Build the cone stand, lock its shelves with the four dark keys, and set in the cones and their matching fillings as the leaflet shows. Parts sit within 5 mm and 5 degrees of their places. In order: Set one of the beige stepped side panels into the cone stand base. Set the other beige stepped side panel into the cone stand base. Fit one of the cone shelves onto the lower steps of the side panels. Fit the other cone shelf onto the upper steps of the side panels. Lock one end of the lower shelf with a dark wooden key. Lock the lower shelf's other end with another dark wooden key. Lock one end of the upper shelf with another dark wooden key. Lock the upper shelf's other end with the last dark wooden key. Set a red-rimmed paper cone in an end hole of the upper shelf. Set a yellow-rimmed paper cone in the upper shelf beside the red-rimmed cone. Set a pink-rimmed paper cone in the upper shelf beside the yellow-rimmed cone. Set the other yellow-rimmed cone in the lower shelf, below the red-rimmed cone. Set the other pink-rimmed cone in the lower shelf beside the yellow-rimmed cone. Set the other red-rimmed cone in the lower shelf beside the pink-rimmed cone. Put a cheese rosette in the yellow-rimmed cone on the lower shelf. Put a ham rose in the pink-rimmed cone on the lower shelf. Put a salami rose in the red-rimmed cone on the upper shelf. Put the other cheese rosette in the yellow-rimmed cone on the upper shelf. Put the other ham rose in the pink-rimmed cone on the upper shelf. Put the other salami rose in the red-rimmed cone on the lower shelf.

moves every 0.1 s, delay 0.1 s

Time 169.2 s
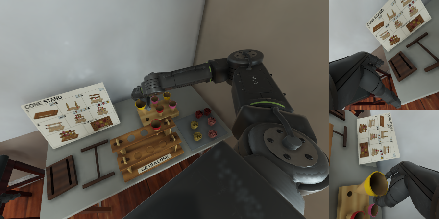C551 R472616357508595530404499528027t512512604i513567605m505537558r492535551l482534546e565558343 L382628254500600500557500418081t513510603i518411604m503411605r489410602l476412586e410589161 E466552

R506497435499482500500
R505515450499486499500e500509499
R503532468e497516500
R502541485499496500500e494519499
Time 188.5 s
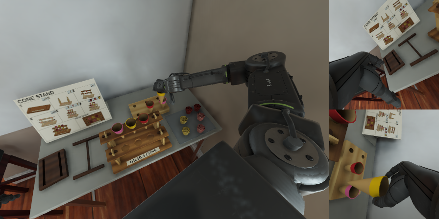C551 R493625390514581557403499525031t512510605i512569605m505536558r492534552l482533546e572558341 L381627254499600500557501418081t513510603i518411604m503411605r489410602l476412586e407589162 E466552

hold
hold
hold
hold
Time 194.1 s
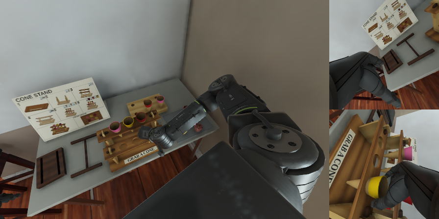C551 R476654337504581558400501507042t513502605i513577606m505536559r492534553l482533547e555580340 L382628254500600500557500418081t513510603i518411604m503411605r489410602l476412586e410589161 E466552

R501486500r500500502l500500501
R501471501m500500501l500500501
R502455507499504500500l500500501
R504446514497509500500e510468508
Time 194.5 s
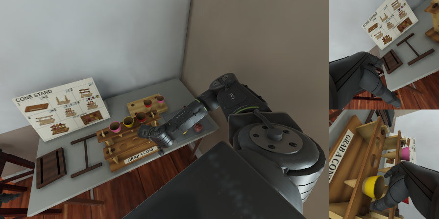C551 R476649337504581558400501507045t513500605i513579605m505536562r492534555l482533549e558576341 L382628254500600500557500418081t513510603i518411604m503411605r489410602l476412586e410589161 E466552

R506445527495513501500
R508450538494515501500
R509463545494516502500
R511477548494517502500
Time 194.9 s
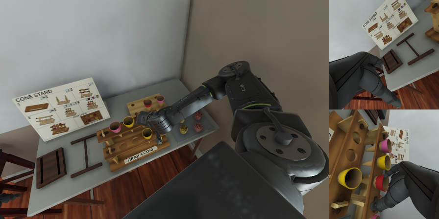C551 R478631347512585552402501521045t513500605i513579605m505536562r492534555l482532550e563564343 L382628254500600500557500418081t513510603i518411604m503411605r489410602l476412586e410589161 E466552

R512489553494517502500
R514498559494517502500
R514506563495516503500e502495500
R515513564495516503500e495497502
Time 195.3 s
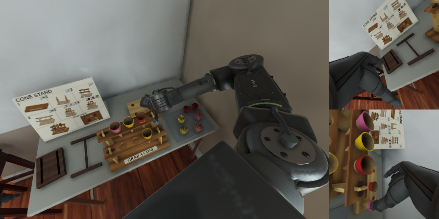C551 R482628365520589542409501540045t513500605i513579605m505536562r492534555l482532550e566561342 L382628254500600500557500418081t513510603i518411604m503411605r489410602l476412586e410589161 E466552

R514521563495516503500e490503503
R514527560495517503500
R513533557496517504500
R513536555496517504500
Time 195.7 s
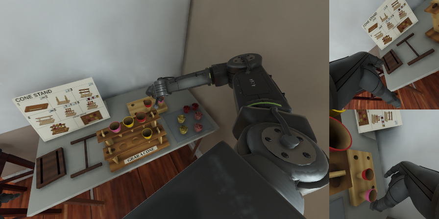C551 R487636389524592530420501560045t513500605i513579605m505536562r492534555l482532550e562563343 L382628254500600500557500418081t513510603i518411604m503411605r489410602l476412586e410589160 E466552

R512537551497515504500
R511537546497514504500
R509536537498512503500
R507533528498510503500
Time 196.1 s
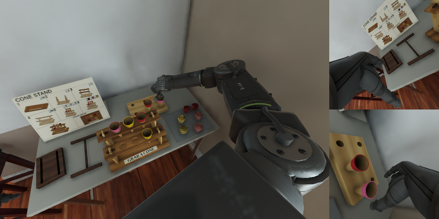C551 R491648404524595522430501572045t513500605i513579605m505536562r492534555l482532550e552570344 L382628254500600500557500418081t513510603i518411604m503411605r489410602l476412586e410589160 E466552

R505523516
R503512507500503501500
hold
hold
